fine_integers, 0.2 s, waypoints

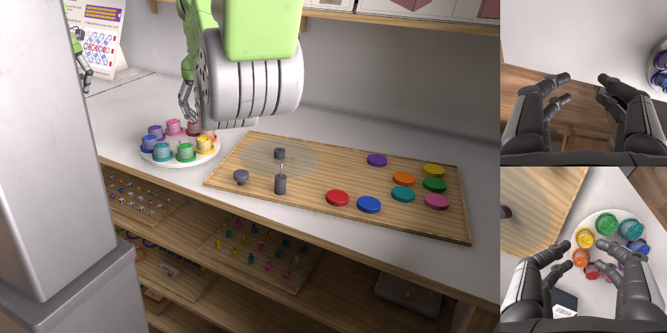R 423 140 908, 0 1 -100, -66 75 0, 36, tips 18 -26 146, 18 26 147, -18 25 147, -18 -26 147. L 328 496 935, 0 0 -100, 23 -97 0, 40, tips 18 28 147, 18 -28 147, -18 -28 146, -18 28 147. Base. Camera -256 -385 1277, 74 43 -52, 51 -86 1
42342,14034,90818,-11060,29345,77,3601,1798,-2612,14638,1842,2588,14665,-1842,2535,14653,-1842,-2611,14673,32785,49589,93469,-31189,-3690,71,4013,1821,2838,14663,1842,-2775,14676,-1842,-2755,14607,-1842,2824,14700,0,0,0

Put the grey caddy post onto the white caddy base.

41817,12171,90744,-13477,28380,-44,3587,1793,-2619,14636,1842,2584,14689,-1842,2566,14660,-1842,-2636,14698,32795,49587,93465,-31180,-3689,67,4024,1812,2853,14689,1842,-2736,14655,-1842,-2764,14601,-1842,2887,14720,8,7,1
